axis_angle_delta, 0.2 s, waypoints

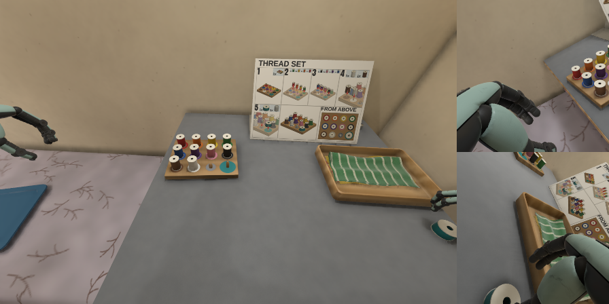R 412 -531 66, 0 1 -100, 75 66 1, 61, tips 12 2 105, 17 76 106, 3 76 105. L 477 366 232, 0 -33 -94, -100 -3 1, 36, tips 13 -15 104, 18 -64 105, 3 -64 105. Base. Head 0 28. Camera 222 -1 455, 73 0 -69, 0 -100 0

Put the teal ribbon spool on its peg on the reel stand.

right position: -0.6 -1.4 -1.5; rotation: -0.81 0.55 -0.17 0.3; gripper: 6.1; thumb: 0.0 0.0 0.0; index: 0.0 0.0 0.0; middle: 0.0 0.0 0.0
left position: 0.0 0.0 0.0; gripper: 3.7; thumb: 0.0 -0.1 0.0; middle: 0.0 -0.1 0.0
base: 0.0 0.0 0.0
